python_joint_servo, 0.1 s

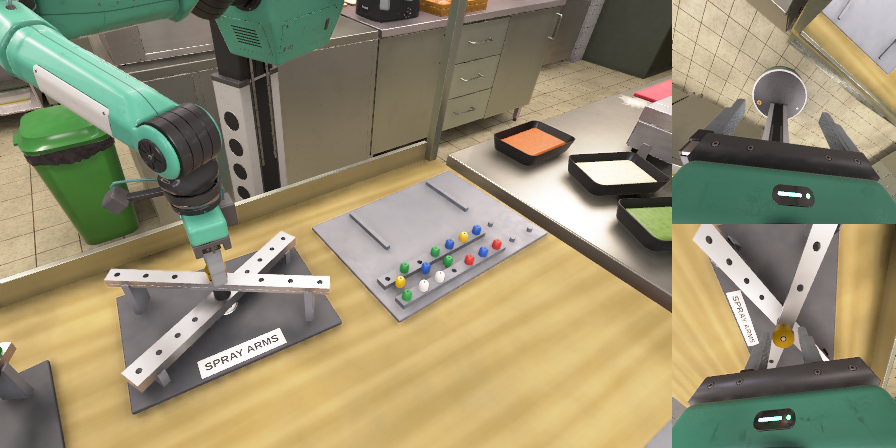R joints 38 93 -50 95 -89 77 -58, 444 -654 112, 1 0 -100, -88 48 -1, 41. L joints 110 24 -80 123 -65 94 -79, 371 26 353, 1 0 -100, 0 -100 0, 110. Torso joints 712. Base. Camera 823 -899 549, -42 64 -65, 83 56 1
right.servo_j([0.661, 1.622, -0.880, 1.660, -1.555, 1.337, -1.019])
right.gripper.move(0.041)
left.servo_j([1.927, 0.418, -1.404, 2.140, -1.138, 1.644, -1.375])
left.gripper.move(0.110)
torso.move(0.712)
base.move(0.000, 0.000, 0.000)

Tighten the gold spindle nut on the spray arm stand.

right.servo_j([0.654, 1.616, -0.867, 1.655, -1.559, 1.350, -1.482])
